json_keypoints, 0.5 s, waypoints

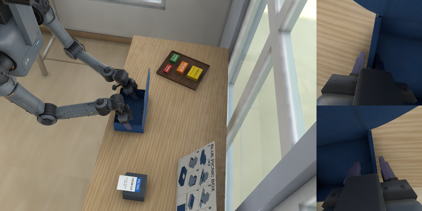R 594 -104 856, 28 2 -96, 8 -100 0, 54. L 581 142 803, 38 13 -92, 7 -99 -11, 28. Base. Camera 833 -971 2324, -5 57 -82, 99 16 4
{"right": {"points": [560.5, -106.2, 971.4, 591.4, -67.0, 856.2, 597.3, -140.3, 856.3]}, "left": {"points": [535.8, 126.1, 913.1, 582.8, 118.3, 800.4, 579.6, 165.6, 805.9]}, "base": [0.0, 0.0, 0.000]}

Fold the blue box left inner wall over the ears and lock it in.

{"right": {"points": [559.6, -107.5, 971.2, 590.6, -68.5, 856.0, 596.6, -141.8, 856.3]}, "left": {"points": [534.1, 123.6, 891.2, 581.8, 118.7, 778.7, 578.5, 165.2, 785.1]}, "base": [-0.1, 0.0, 0.000]}
